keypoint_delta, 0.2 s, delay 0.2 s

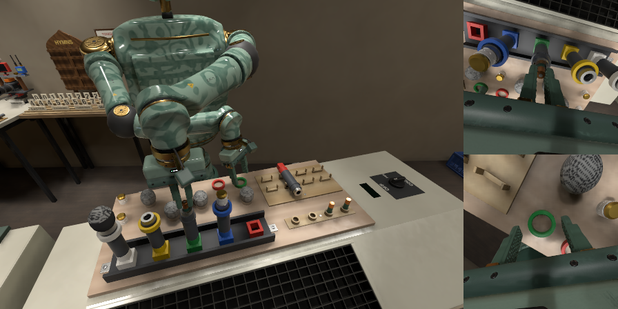R 12 488 559, 17 98 -11, -52 0 -85, 63. L -118 347 317, 0 100 -1, -97 0 -23, 13. Base. Camera 523, -2 58 82, 100 4 0

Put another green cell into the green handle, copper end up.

L499511500512499503488499498 B500500500
